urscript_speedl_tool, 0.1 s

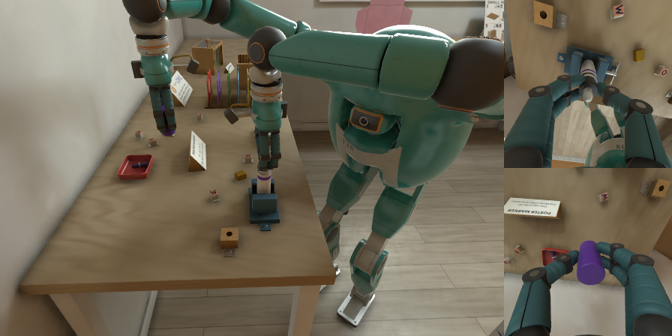R -190 295 597, 0 100 0, 26 0 -97, 22, tips 0 -19 145, 12 19 146, -12 20 147. L 28 363 540, 0 100 0, -22 0 97, 14, tips 0 18 145, 12 -12 146, -12 -14 146. Base. Camera 501, 0 58 82, 100 0 0

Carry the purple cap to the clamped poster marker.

speedl(in_tool([0.000, 0.000, 0.000, 0.00, 0.00, 0.00]), a=5) # right
rq_move(241) # right
set_thumb([0.000, 0.000, 0.000]) # right
set_index([0.000, 0.000, 0.000]) # right
set_middle([0.000, 0.000, 0.000]) # right
speedl(in_tool([-0.004, -0.001, 0.001, 0.00, 0.00, 2.08]), a=5) # left
rq_move(254) # left
set_thumb([0.000, 0.000, 0.000]) # left
set_index([0.000, 0.000, 0.000]) # left
set_middle([0.000, 0.000, 0.000]) # left
set_base([0.000, 0.000, 0.00])
